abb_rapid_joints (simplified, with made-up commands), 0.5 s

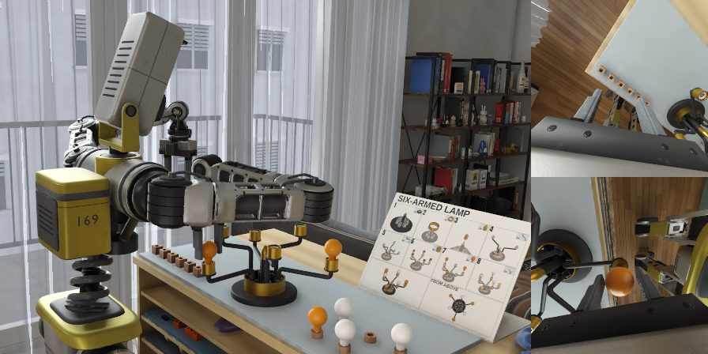R joints 87 26 -81 138 93 -97 -168, 243 -61 166, 3 1 -100, -99 -17 -3, 54. L joints 117 71 -97 106 -77 105 -118, 391 349 267, 0 1 -100, 43 -90 0, 60. Torso joints 444. Base. Camera -500 -1215 613, 61 77 -18, 79 -62 3
T_ROB_R: MoveAbsJ [87.5,25.8,-81.2,137.9,92.5,-97.3,-167.7], v10, fine, tool0;
T_ROB_R: g_MoveTo 53.6;
T_ROB_L: MoveAbsJ [116.5,70.8,-97.1,105.8,-76.8,105.0,-118.2], v10, fine, tool0;
T_ROB_L: g_MoveTo 60.1;
Set_torso [444.3];
Set_base [0.0,0.0,0.0];

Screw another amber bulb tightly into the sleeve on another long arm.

T_ROB_R: MoveAbsJ [87.6,25.7,-81.3,137.8,92.6,-97.3,-161.6], v10, fine, tool0;
T_ROB_R: g_MoveTo 41.6;
Set_base [-0.1,0.0,0.0];
